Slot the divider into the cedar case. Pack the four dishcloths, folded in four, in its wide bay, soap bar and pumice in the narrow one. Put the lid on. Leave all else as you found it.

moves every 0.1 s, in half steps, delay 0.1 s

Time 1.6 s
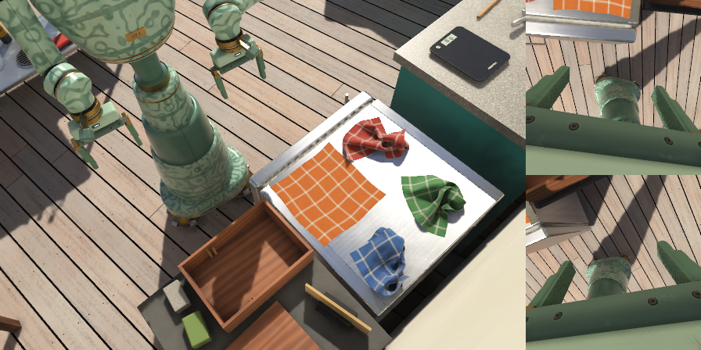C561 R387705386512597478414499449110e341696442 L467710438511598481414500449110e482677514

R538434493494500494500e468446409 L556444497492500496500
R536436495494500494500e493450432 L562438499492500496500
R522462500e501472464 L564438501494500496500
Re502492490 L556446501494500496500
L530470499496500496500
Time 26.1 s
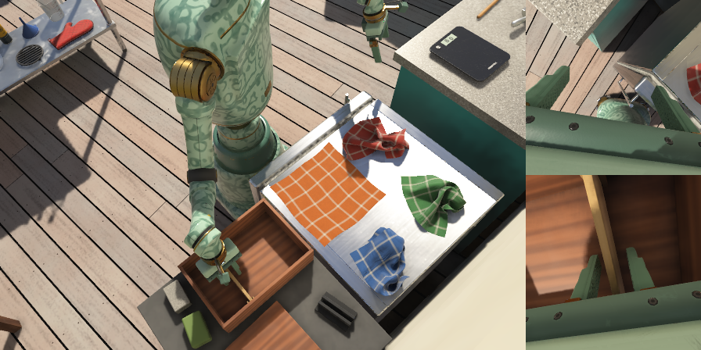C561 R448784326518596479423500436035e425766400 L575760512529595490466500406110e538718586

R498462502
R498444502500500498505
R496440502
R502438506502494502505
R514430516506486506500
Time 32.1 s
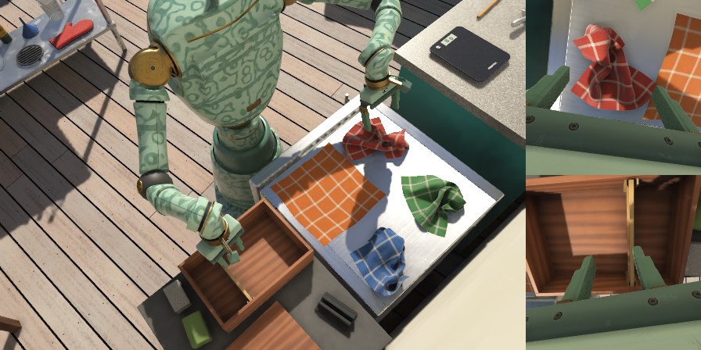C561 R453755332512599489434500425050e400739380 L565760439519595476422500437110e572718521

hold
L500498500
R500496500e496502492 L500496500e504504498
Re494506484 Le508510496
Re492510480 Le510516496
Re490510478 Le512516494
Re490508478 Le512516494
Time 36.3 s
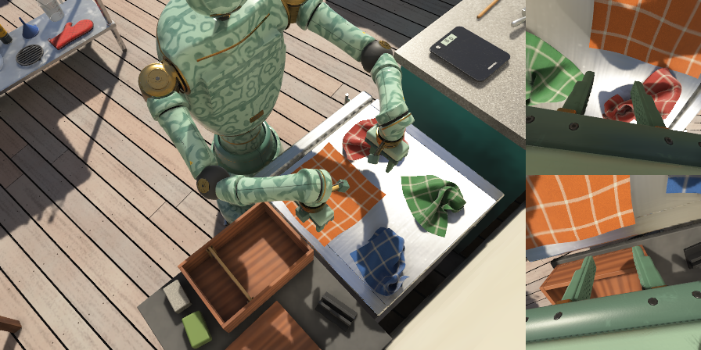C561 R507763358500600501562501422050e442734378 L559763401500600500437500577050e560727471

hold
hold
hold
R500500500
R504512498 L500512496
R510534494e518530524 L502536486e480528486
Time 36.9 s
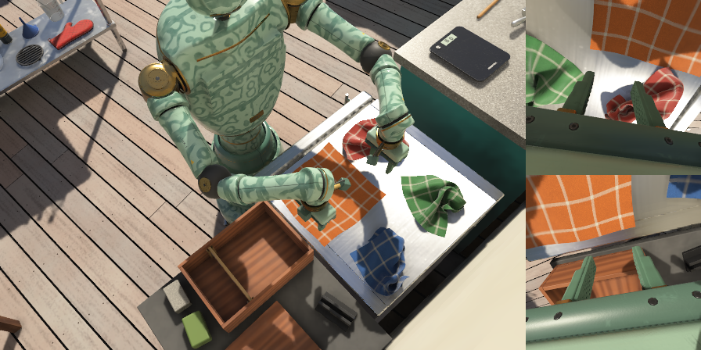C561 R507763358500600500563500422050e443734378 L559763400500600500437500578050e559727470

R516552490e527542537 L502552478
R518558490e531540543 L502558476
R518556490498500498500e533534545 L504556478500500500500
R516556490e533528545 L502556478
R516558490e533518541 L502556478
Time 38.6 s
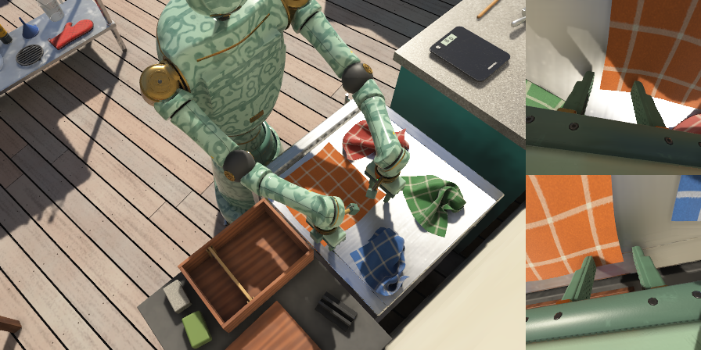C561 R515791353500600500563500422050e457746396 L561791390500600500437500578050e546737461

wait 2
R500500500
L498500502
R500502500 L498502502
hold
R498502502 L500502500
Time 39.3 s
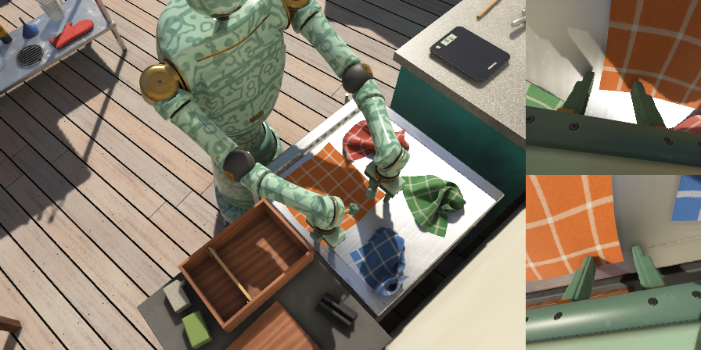C561 R515791353500600500563500422050e457746396 L561791390500600500437500578050e546737461

R498504502 L500502500
L498502500
R500502500 L498502500
R500502500 L500502502
R500502502 L500502502
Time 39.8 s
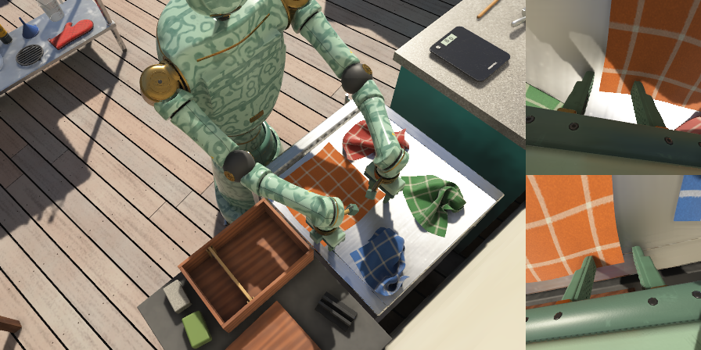C561 R514792353500600500563500422050e457746396 L561792390500600500437500578050e545737461

R500502502
hold
L500504500
hold
hold
R500500500500500500488 L500502500498498500488
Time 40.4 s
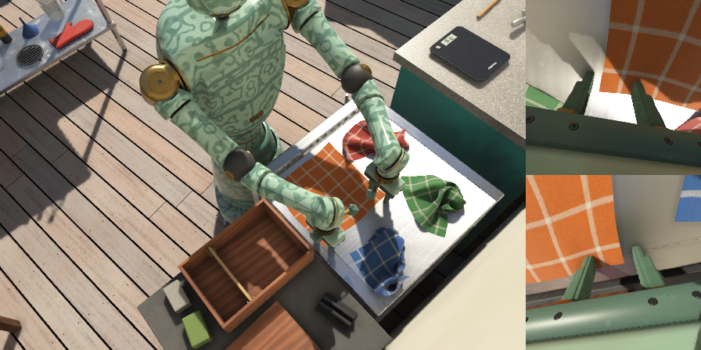C561 R514792353500600500563500422050e457746396 L561792390500600501437500578050e545737461

hold
L500502500500500500500
R500502500 L500502500500500500497
hold
R500502500500500500497
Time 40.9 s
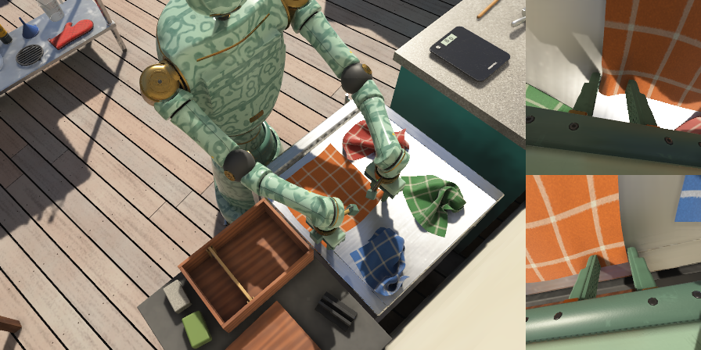C561 R514792353500600500563500422038e457746396 L561792390500600500437499577035e545737461

R500502500500500500490
hold
R500502500498500500509
L500502502500500500503
hold
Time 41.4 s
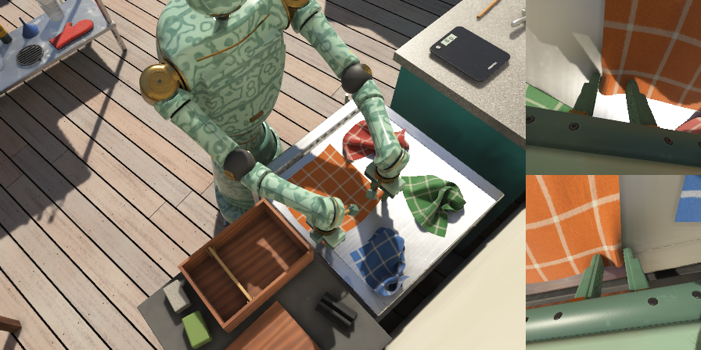C561 R515792353500600500563500422037e457746396 L561792390500600500437500577035e545737461

L500502500500500500497
hold
hold
R500502500500500500490 L500504500498500500490
R500502500500500500490
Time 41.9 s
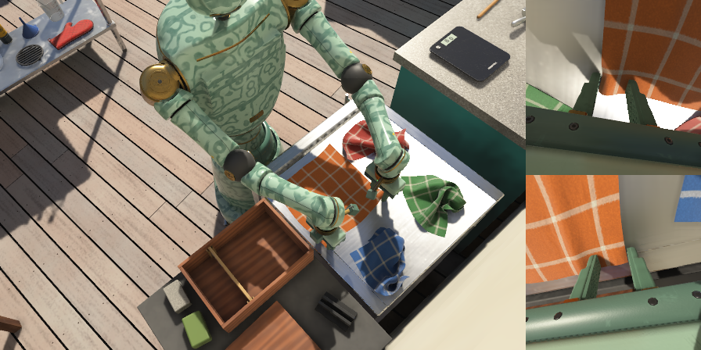C561 R515792353500600499563500422037e457746396 L561792390499600501437499577035e545737461

R500502500500500498490 L500502502
hold
R498504500500500500500
R498502500500500500503
L500504500
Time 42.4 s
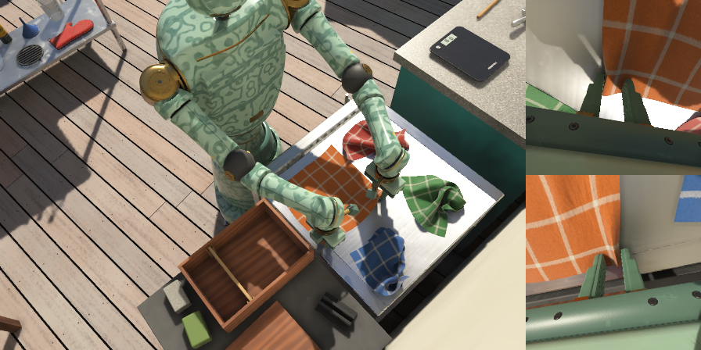C561 R515792353501600500563499422022e457746396 L561792390499600500437500577025e546738461

hold
L500502500
R500504500
hold
hold
R500502500
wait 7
L500504500
hold
R500504500 L500502500
hold
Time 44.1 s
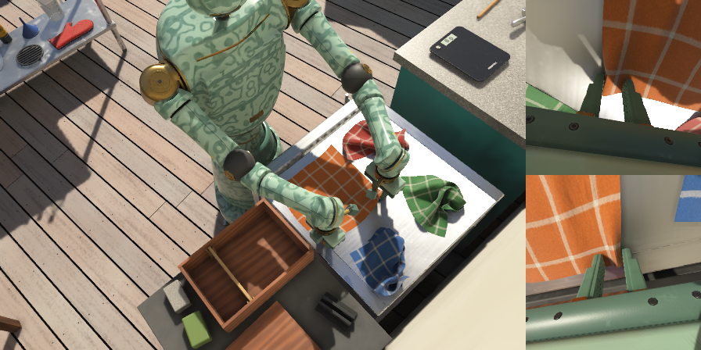C561 R515792353501600500563499422025e457746396 L561792390499600500437500577025e546737461

hold
R500502500
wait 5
L500504500
hold
L500502500
hold
R500504500
hold
R498502500
hold
R500502500
hold
hold
hold
L500504500
R500504500
L500502500
R500502500
hold
hold
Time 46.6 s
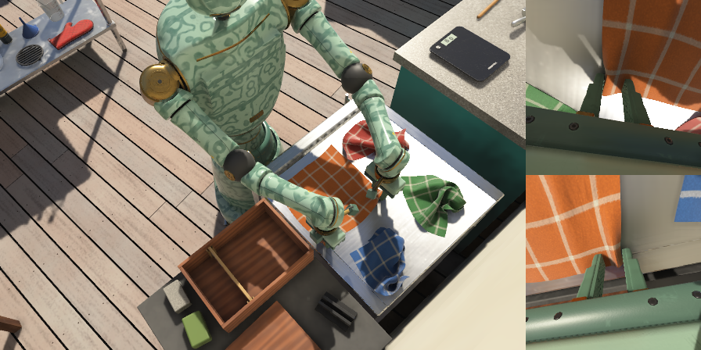C561 R515792353500600500563500422025e457746396 L561792390499600500437500577025e546737461

hold
R500502500500500500490 L500502500500500500490
R500502500500500500490 L500504500500500500490
R500502500500500500497 L500502500500500500496
hold
R500504500
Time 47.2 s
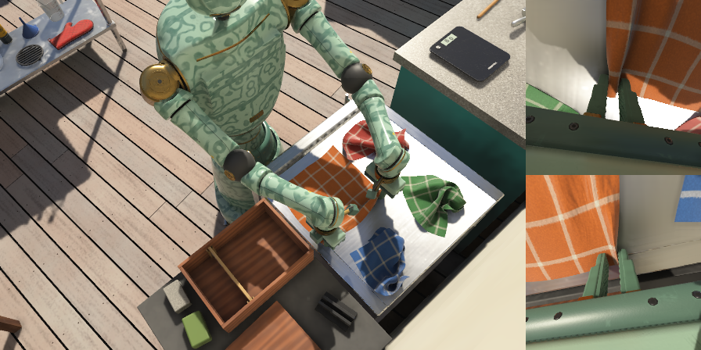C561 R515792353500600500563500422014e457746396 L561792390499600500437499577012e545737461

hold
R498502500500500500494 L500504500500500498494
R500502500500500500494 L500504500500500498494
L500502500500500500495
R500502500500500500495 L500502500500500500495
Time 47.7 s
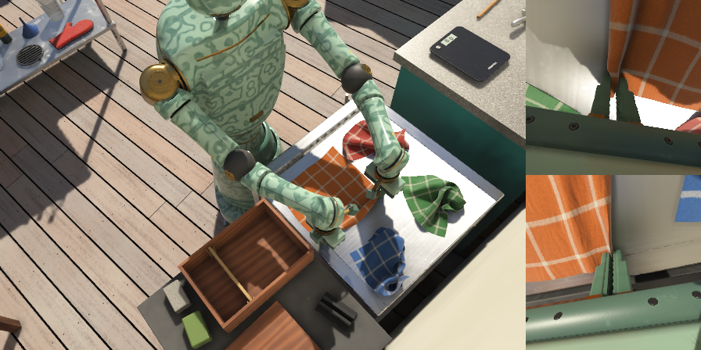C561 R515792353500600500563500422003e457746396 L561792390500600500437500577009e545737461

hold
R498504500
hold
R498502500
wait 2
R498490502 L498492504
R496478504 L496480508
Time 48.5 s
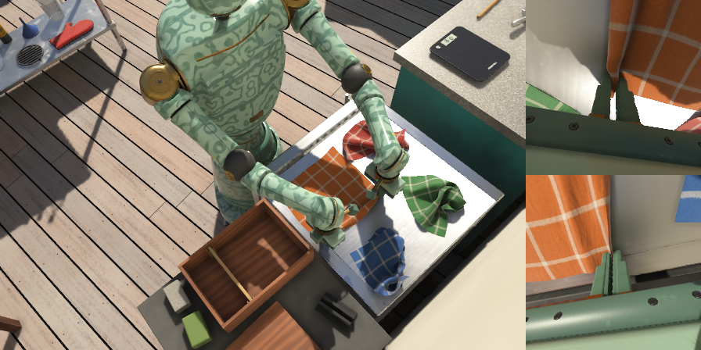C561 R515792353500600500563500422002e457746396 L561792390500600500437500577008e545737461

R494470506 L494474508
R492470508498500500500 L494472508498500500500
R490472508496500498500 L492472510496500498500
R490474510494500496500 L490474512494500496500
R490474512494500494500 L490474514494500496500
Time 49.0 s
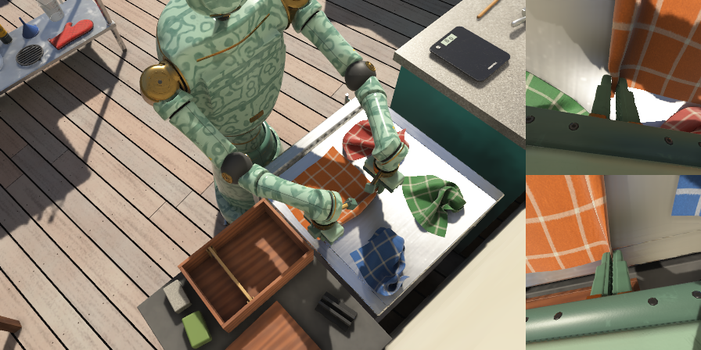C561 R513785354501600498563498422002e454748395 L559786392501600498437502577008e549738464

R490474512494500494500 L490474514494500494500
R488476514494500494500 L490474512494500494500
R488474514494500494500 L490474512494500494500
R486476516492500494500 L486476516492500494500
R484478518490500494500 L486478520492500494500
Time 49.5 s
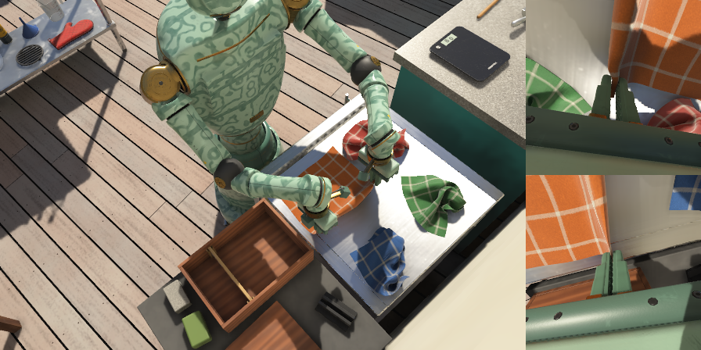C561 R510779358507599492563490423002e448753393 L557779395506599492437510577008e554740470

R484478520490500492500 L484478522492500494500
R484480520492500492500 L482478520492500492500
R482480520492500492500 L482480520492500492500
R482480520492500492500 L484480520490500492500
R482484522492500492500 L482484522490500492500
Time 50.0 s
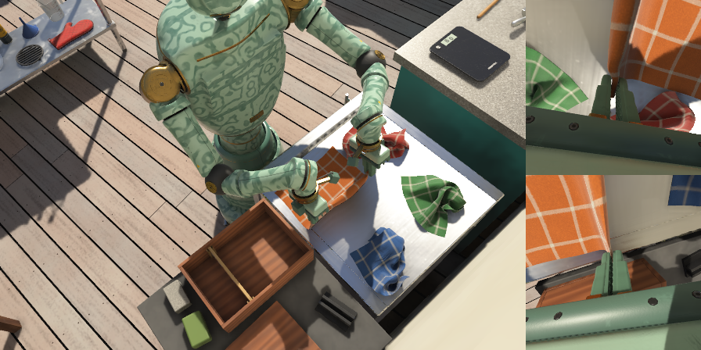C561 R506773363514598483562478424002e441757392 L552773401513598483438521576008e559741477

R480490524490500494500 L482488524492500492500
R478492524490500494500 L480492524492500494500
R478492522492500492500 L480492524492500494500
R480492524492500492500e470512497 L480492524492500492500
R482492522492500492500 L482492522492500492500
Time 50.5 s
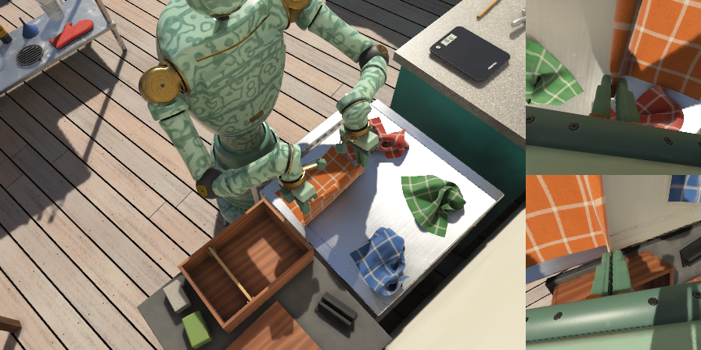C561 R502770369520595475560469427002e433762391 L548770406519595475440531574008e562742484

R488496514494500496500 L488494514494500496500
L496498506
hold
hold
R498498500
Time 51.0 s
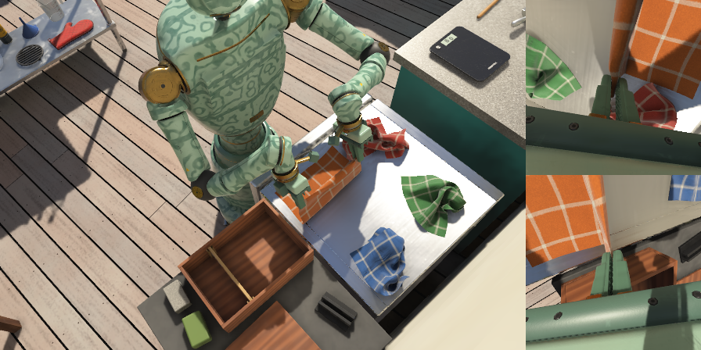C561 R499769372523593471559462428002e429763391 L545769410523593471441537572008e563743486

hold
hold
hold
hold
R498500502 L498500502500500498500
R492502510496500496500 L494502510496500496500
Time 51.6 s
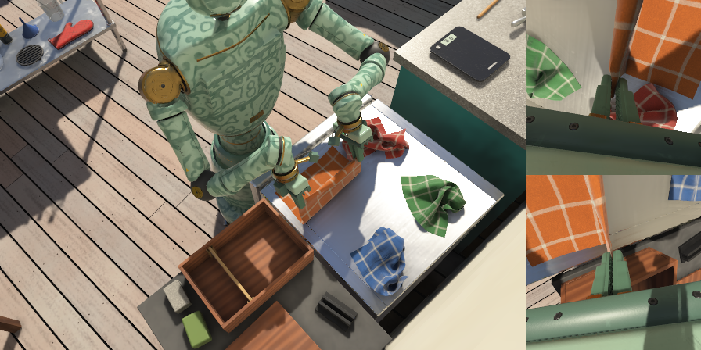C561 R499769372523593471559462428002e429763391 L545769410523593471441537572008e563743486

R486504518492500492500 L488506518492500494500
R482506522490500492500 L484508522492500492500
R480508524490502492500 L484508520492498490500e496520516
R480508522490502492500 L484508520492498492500
R480508522490500492500 L484508520492500492500
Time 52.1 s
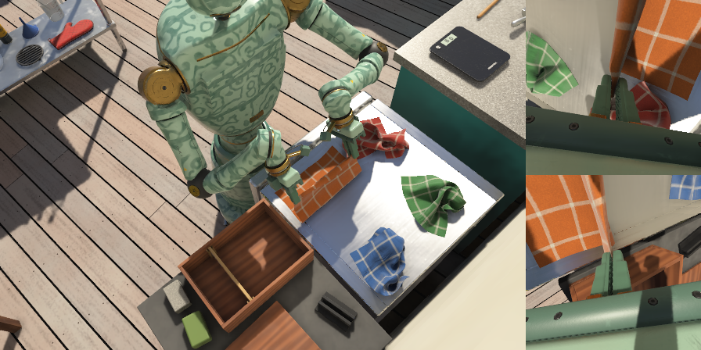C561 R495771377529588464556453431002e425768395 L542771414529589464444546569008e563746490

R482512522490500494500 L484512522492500492500
R482516522490500492500 L486516522490500492500
R482518522492500492500 L486518522490500492500
R482518520490502492500e471530549 L484518522490500492500
R482518520490502492500 L484518522492500492500
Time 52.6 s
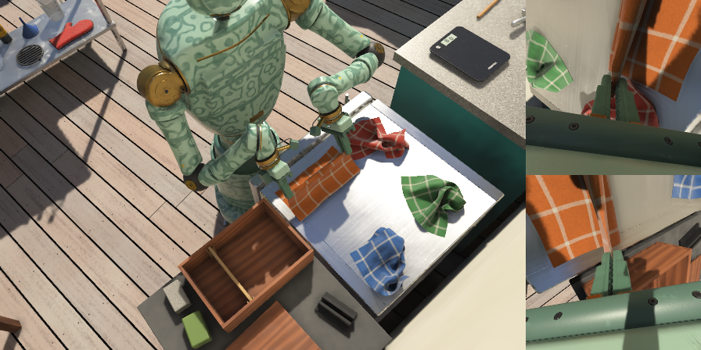C561 R490775383536583457552444436002e418777406 L538775420535583456448556564008e562751496

R482520522490500492500 L484518522492500492500
R480522522488500492500 L484520522490498490500
R480524524486502492500 L484524524488498488500
R480524524486502490500 L484526524488500488500
R480524524488500490500 L484526524488500490500
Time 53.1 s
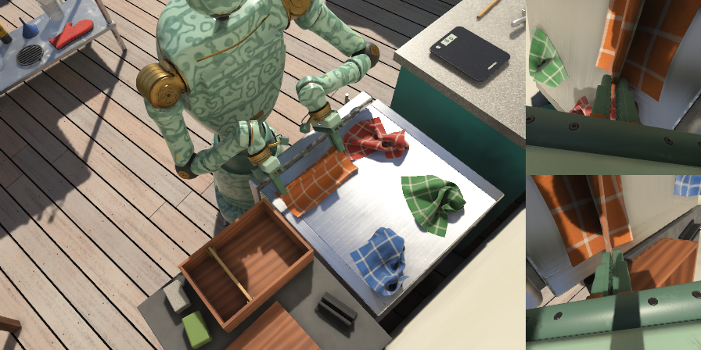C561 R486781390541575448547433442002e408784421 L533781426543575449453567558008e559757503

R480528524 L484528522
R480528520498500498500 L484528520498500498500
R488518512 L492518512
hold
hold
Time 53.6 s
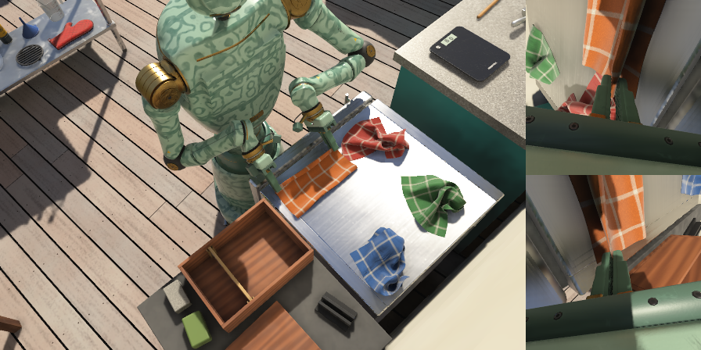C561 R482786395545571445545429445002e396786431 L530787430545571445456571555008e557761508

hold
hold
R498500498498500500510 L500500502500500500510
R498500498498500500518 L500498502500500500516
R498498500
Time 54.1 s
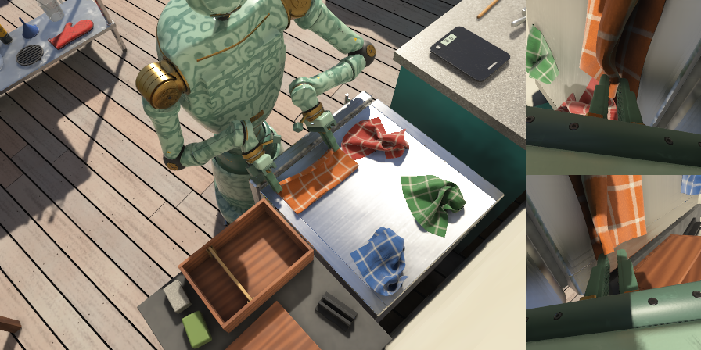C561 R482787394545570445545429445020e396786431 L530787431545571445456571555024e557761508

R494494504500500500510 L496494504500500502506
R480484522504500504500 L482482522504500504500
R471476537508500506500e506500506 L469472539508500506500
R481482528e506500502 L475478530
R494494510502500502500 L490490510502500502500
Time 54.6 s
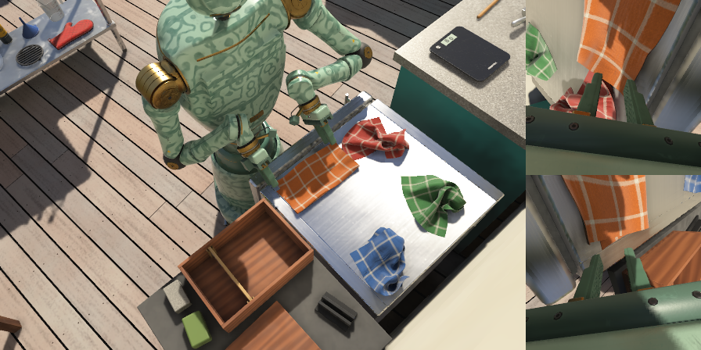C561 R478783399543573447546432443030e396786432 L526783436542574448453567557030e555763509

hold
hold
hold
R500498502e497494466
Re493486432
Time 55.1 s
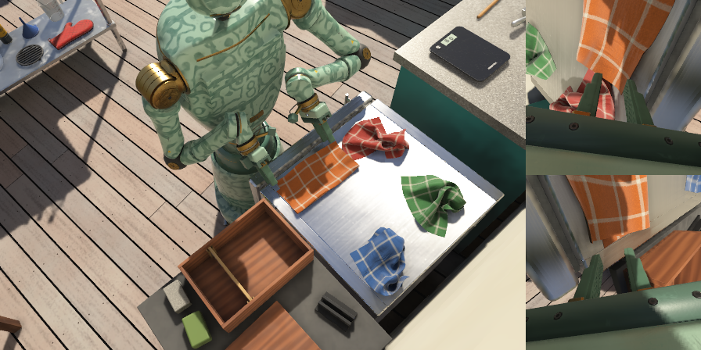C561 R477783400542574448547432443030e396786432 L525782436542574448453567558030e554765509

Re492480420
R500498498502500500520e499478424 L498498500500498502520
R502484490506502504500e523480434 L498488496502490510500
R504470482512504508500e545478435 L500478488506480518500
R506460478516502508500e550464417 L500474484506476524500e471516457
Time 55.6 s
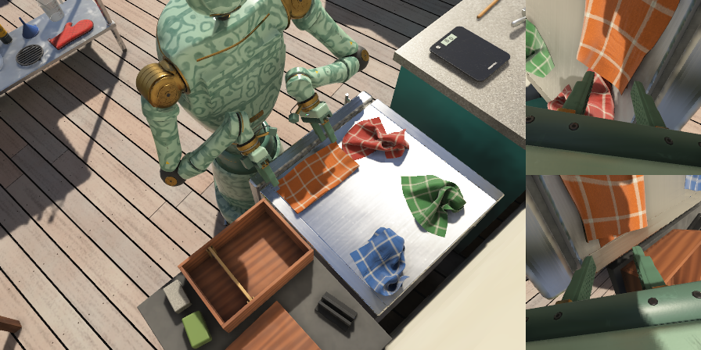C561 R478781398540576449547435441050e397781414 L525781436541577451447564556050e552766508

R506458478516502508500e544444397 L498474482506476524500e509478444
R506456480514502508500e534408369 L498472482506478524500e543440437
R504458478514504508500e526398379 L500472484506476524500e557418441
R502460476516504510500e520412412 L500470486506476524500e553416449
R504460478516504510500e519430442 L498470486508476524500e539422459
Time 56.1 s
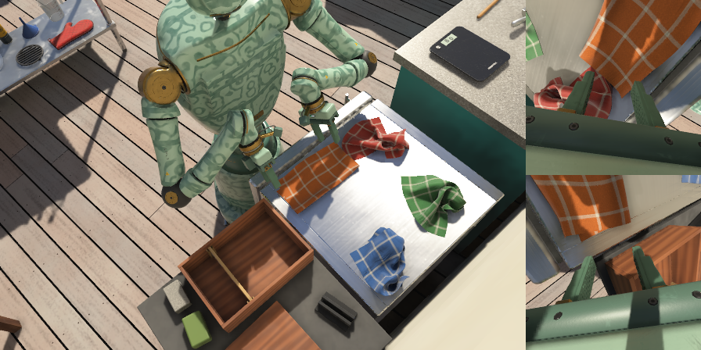C561 R479770392533585458549447431050e408763386 L525773431532587464423547544050e556758494

R504458478516504510500e517436456 L498470484508476526500e529430467
R500460476514504508500e509450466 L494472482506476524500e523438472
R489472468516508502500e488482486 L484480476504472518500e513442462
R477486456518510496500e466512505 L473488471502468514500e499446452
R467494451518512494500 L467492467500466512500
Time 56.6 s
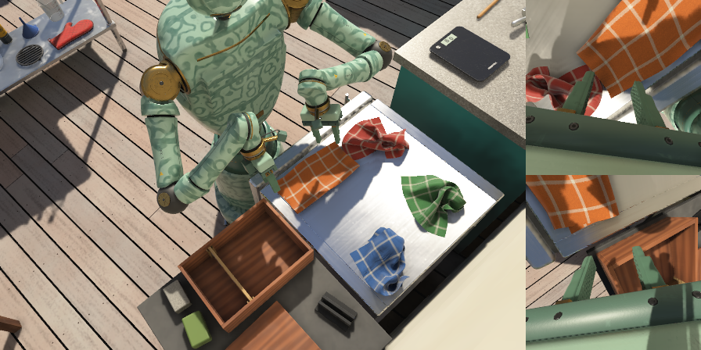C561 R478760384527592470547461421050e410749375 L523767425522595476407528525050e563739484

R467494449518512494500 L467494467500466510500
R469492451518512496500 L469494469502468510500
R471492451518512496500 L469494467502466512500
R471492451518514496500 L467492467500466512500
R471494449516514496500 L467492467500468512500e473486463
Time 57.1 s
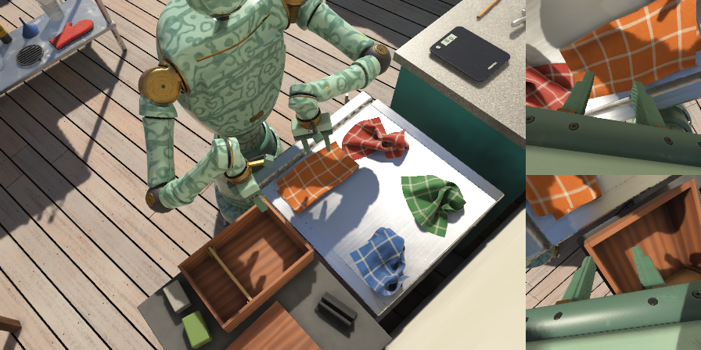C561 R470759371529594484536474411050e400754378 L515766416519597484402518494050e559729471

R477498458512510496500 L467492467500468512500e471490465
R488500478506506496500 L469494469500468510500e471488469
R496500494 L482496480500480506500
hold
L500500502
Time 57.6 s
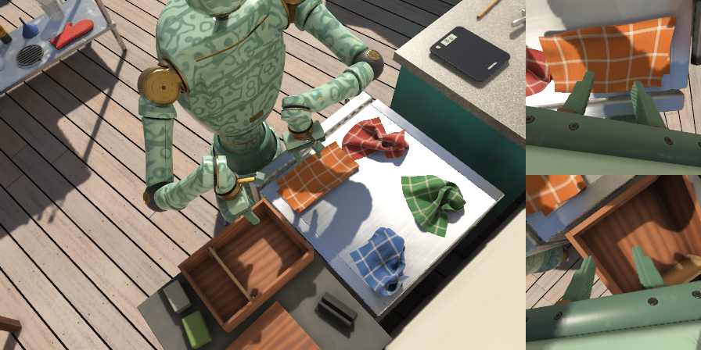C561 R466758363531594489530480407050e398756380 L508764408514598488405510470050e552725462

hold
hold
R500498500498500500500
R500500494496500500500
R500500484490498502500
R498500476486498502500
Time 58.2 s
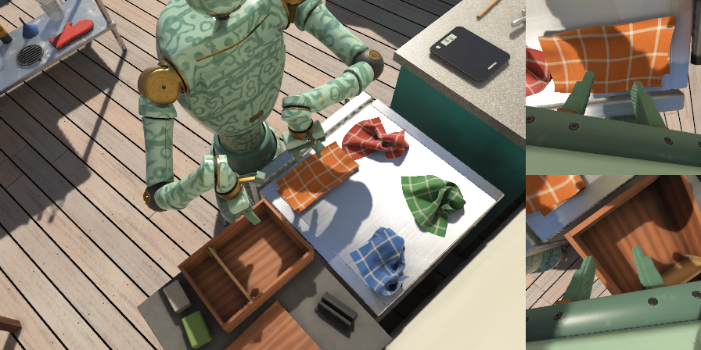C561 R466758363531594488530478407050e398756380 L508764409514598488405510471050e552726462

R497498468482498502500
R499498460476496502500
R499496452470494503500
R497492446466494505500
R495486440462494505500e492500500
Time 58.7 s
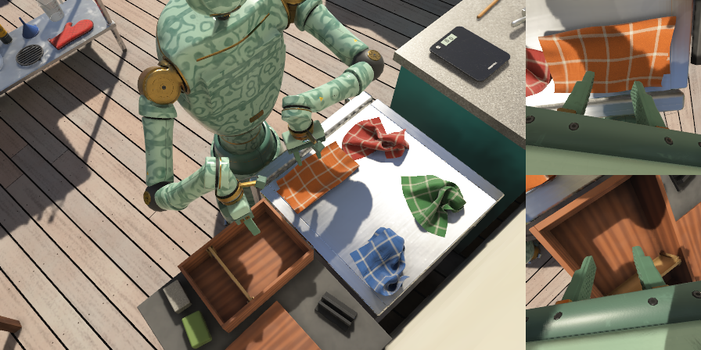C561 R466758353529591471534462414050e398757381 L508764409514598488405510471050e552726462

R495480434456492507500e490500500
R497474432452492509500e492502502
R497466428448490511500e492502504
R497458428444488513500e490504504
R497448430438488517500e490504504
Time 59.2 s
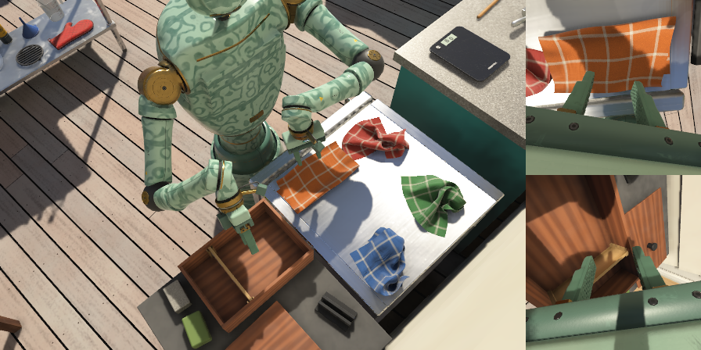C561 R465752335527575439544435438050e396757381 L508764409514598488405510471050e552726462

R499438436436488519500
R503428444434486521500
R509420456430484525500
R513412466429484527500
R520410480427482529500
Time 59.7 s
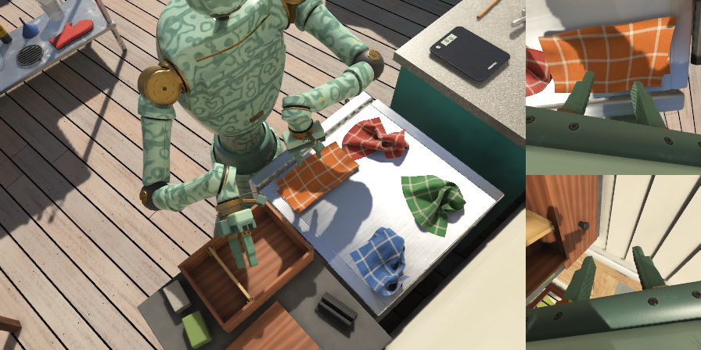C561 R465735319526534410563423489050e394758382 L508764409514598488405510471050e552726462

R524410496423482533500e484504508
R530412509423482537500e486506510
R538420525423480539500e484504508
R545432537421480544500e480502506
R549446549421480546500e478500504
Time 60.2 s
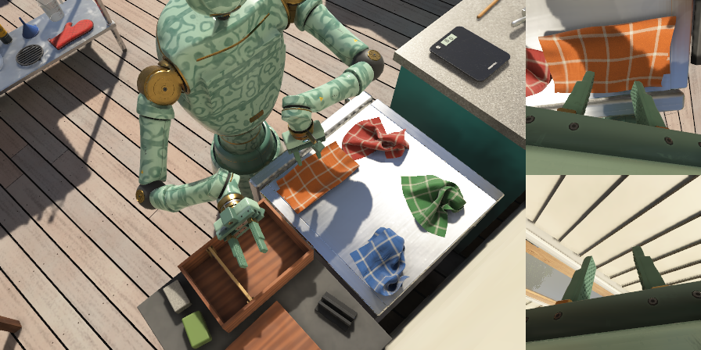C561 R473712318540481410580459544050e390758384 L508764409514598488405510471050e552726462

R555460561423478547500e478494502
R559472571421476552500e480490498
R562486579421476552500e482488494
R562498585421474552500e486484490
R560506589419474554500e490478486
